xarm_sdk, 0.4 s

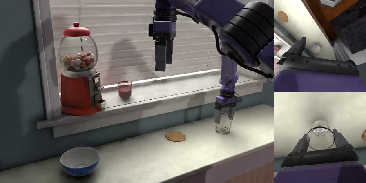R 280 -611 719, 0 0 -100, 71 71 0, 80. L 493 -87 1102, 0 0 -100, 0 100 0, 94. Camera 346 671 1273, 28 -91 -32, -96 -29 0
right.set_servo_cartesian([280.4, -611.3, 718.6, 180.0, 0.0, 135.2])
right.set_gripper_position(722)
left.set_servo_cartesian([492.8, -87.5, 1101.7, 179.9, 0.0, -179.9])
left.set_gripper_position(850)

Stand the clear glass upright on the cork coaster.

right.set_servo_cartesian([295.1, -602.7, 743.8, 180.0, 0.1, 135.2])
right.set_gripper_position(660)
left.set_servo_cartesian([492.7, -87.2, 1101.7, 180.0, 0.0, -179.9])
